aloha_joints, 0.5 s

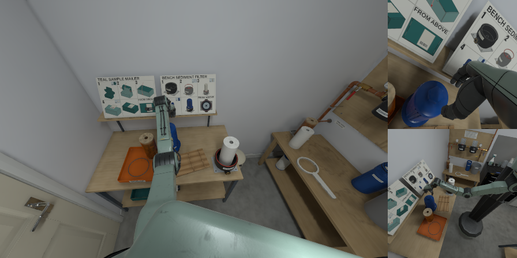R joints 63 51 59 -9 -75 14, 424 -718 384, 0 1 -100, 20 -98 -1, 68, tips 19 13 149, 27 100 150, 5 100 150, -16 100 145. Torso joints 799. Base. Head -75 46. Camera 52 -78 1020, 19 -67 -72, -96 -27 0
[1.107, 0.897, 1.037, -0.163, -1.316, 0.253, 0.59, 0.019, 0.013, 0.149, 0.027, 0.100, 0.150, 0.005, 0.100, 0.150, -0.016, 0.100, 0.145, 0.799, 0.000, 0.000, 0.000, -1.301, 0.801]

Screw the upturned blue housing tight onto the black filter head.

[1.078, 0.913, 0.919, -0.183, -1.212, 0.299, 0.59, 0.019, 0.012, 0.149, 0.027, 0.099, 0.150, 0.005, 0.100, 0.150, -0.016, 0.100, 0.145, 0.799, 0.000, 0.000, 0.000, -1.298, 0.802]
